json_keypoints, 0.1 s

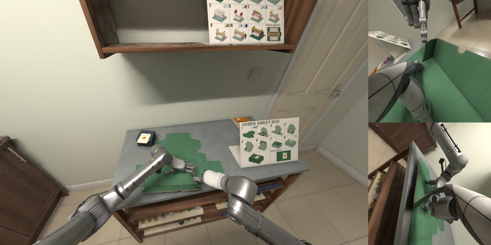R 478 -137 90, 48 -10 -87, 40 91 12, 0, tips 27 86 101, 33 124 129, 5 43 71, -11 41 63. L 567 13 -5, 1 -1 -100, 1 100 -1, 104, tips 6 40 114, 24 -144 111, 7 -140 113, -12 -143 108. Base. Camera 139 -2 716, 81 -2 -59, -3 -100 0
{"right": {"points": [420.0, -125.5, 193.8, 474.2, -146.4, 88.3, 482.1, -128.2, 90.7], "thumb": [27.4, 85.9, 101.3], "index": [33.2, 124.4, 128.8], "middle": [5.4, 43.1, 70.5], "ring": [-11.0, 40.5, 62.9]}, "left": {"points": [565.8, 13.8, 115.2, 567.6, 75.1, -5.1, 566.7, -48.6, -4.5], "thumb": [5.7, 39.6, 114.3], "index": [24.3, -143.5, 111.1], "middle": [7.4, -140.3, 113.2], "ring": [-11.5, -143.4, 108.3]}, "base": [0.0, 0.0, 0.000]}

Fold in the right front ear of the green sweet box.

{"right": {"points": [426.2, -171.2, 219.5, 480.5, -188.7, 113.5, 487.3, -170.1, 115.8], "thumb": [27.8, 85.5, 101.6], "index": [34.2, 122.3, 129.7], "middle": [6.3, 42.9, 69.9], "ring": [-10.9, 40.6, 62.8]}, "left": {"points": [565.7, 15.4, 104.6, 565.6, 77.0, -15.5, 565.2, -46.7, -15.2], "thumb": [5.7, 36.7, 117.2], "index": [24.2, -143.4, 111.3], "middle": [6.4, -134.3, 117.2], "ring": [-11.5, -143.6, 108.0]}, "base": [-0.2, -0.3, -0.001]}
